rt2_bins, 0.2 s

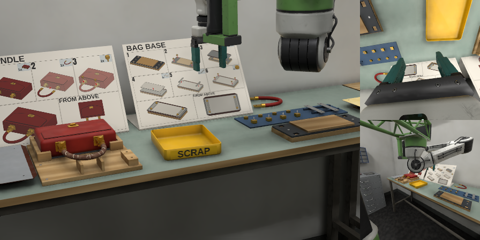R 706 32 209, -1 0 -100, 17 99 0, 78. Base. Camera -758 1048 563, 82 -50 -28, -53 -85 -4

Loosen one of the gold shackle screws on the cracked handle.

0 135 168 119 128 128 115 152 128 128 128
